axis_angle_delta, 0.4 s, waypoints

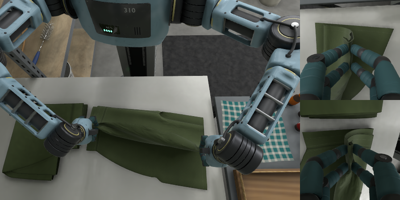R 423 -94 99, -41 -3 -91, -91 -8 41, 2, tips 18 -9 130, 19 8 132, -19 8 132, -19 -9 131. L 478 318 169, -18 -1 -98, 98 8 -18, 0, tips 18 7 132, 19 -9 132, -19 -8 132, -19 9 132. Base. Camera 598 148 790, -41 -5 -91, -10 99 0

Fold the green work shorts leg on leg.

right position: 1.7 -0.1 -2.1; rotation: -0.11 0.98 -0.17 2.7; gripper: 0.0; thumb: 0.0 2.8 -1.8; index: 0.0 -4.3 -3.6; middle: 0.0 -4.1 -3.5; ring: 0.0 4.1 -3.3
left position: 3.6 -0.2 -4.7; rotation: -0.19 0.91 -0.37 2.3; thumb: 0.1 -3.1 -2.1; index: 0.0 4.2 -3.5; middle: 0.0 4.2 -3.6; ring: 0.0 -4.1 -3.4
base: 0.0 0.0 0.0
